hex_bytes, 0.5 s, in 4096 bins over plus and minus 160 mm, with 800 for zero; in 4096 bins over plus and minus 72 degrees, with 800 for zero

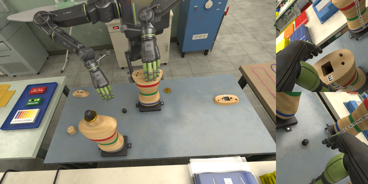R -245 599 497, -2 100 1, 51 2 -86, 96, tips 15 -12 123, 21 105 124, 4 105 125, -12 106 122, -28 101 104. L -7 450 473, 0 100 -5, -2 5 100, 94, tips 15 8 124, 21 -101 125, 4 -102 125, -13 -102 122, -28 -100 105. Base. Camera 738, -9 78 61, 99 11 0

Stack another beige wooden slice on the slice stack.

8097FE7FB8008008000008008008008008008008008008008008008008008008003317875F881B80380505E800800800800800800800800800800800800800800800800800800
